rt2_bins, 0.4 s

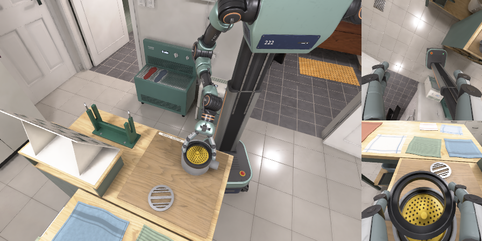R 388 -339 163, 71 -26 -66, -30 -95 6, 124, tips 0 -74 146, 12 62 149, -12 71 146. L 314 327 536, 0 0 -100, 0 -100 0, 126, tips 0 75 145, 12 -74 147, -12 -74 147. Camera 845 -447 915, -65 3 -76, 2 100 2

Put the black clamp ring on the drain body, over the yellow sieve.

0 104 131 115 127 127 133 34 128 129 127 128 128 128 128 127 128 127 128 128 128 128 128 0 128 128 128 128 128 128 128 128 128
